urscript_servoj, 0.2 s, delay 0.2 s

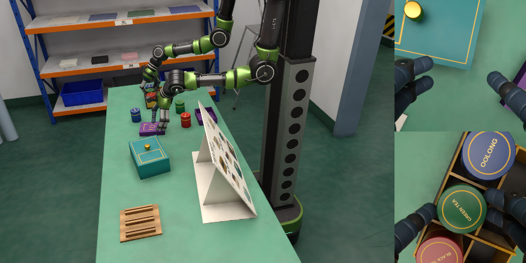R joints 23 6 74 29 -47 107, 541 -403 75, 11 -26 -96, -87 -49 4, 50, tips 0 -33 145, 12 33 146, -12 34 146. L joints -12 -1 91 31 -56 101, 545 99 139, 36 11 -93, 29 -96 0, 57, tips 0 38 146, 12 -36 146, -12 -36 146. Torso joints 819. Base. Camera 592 1314 867, -15 -82 -54, -98 21 -5
servoj([0.4019, 0.0995, 1.2896, 0.5078, -0.8289, 1.8741]) # right
rq_move(155) # right
set_thumb([0.000, -0.033, 0.145]) # right
set_index([0.012, 0.033, 0.146]) # right
set_middle([-0.012, 0.034, 0.146]) # right
servoj([-0.2130, -0.0239, 1.5930, 0.5329, -0.9708, 1.7708]) # left
rq_move(141) # left
set_thumb([0.000, 0.038, 0.146]) # left
set_index([0.012, -0.036, 0.146]) # left
set_middle([-0.012, -0.036, 0.146]) # left
set_torso([0.819])
set_base([0.000, 0.000, 0.0000])

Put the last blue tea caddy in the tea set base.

servoj([0.4003, 0.0887, 1.3459, 0.4875, -0.8684, 1.9052]) # right
rq_move(143) # right
set_thumb([0.000, -0.037, 0.145]) # right
set_index([0.012, 0.036, 0.146]) # right
set_middle([-0.012, 0.036, 0.146]) # right
rq_move(140) # left
set_index([0.012, -0.036, 0.147]) # left
set_base([0.000, 0.000, -0.0001])
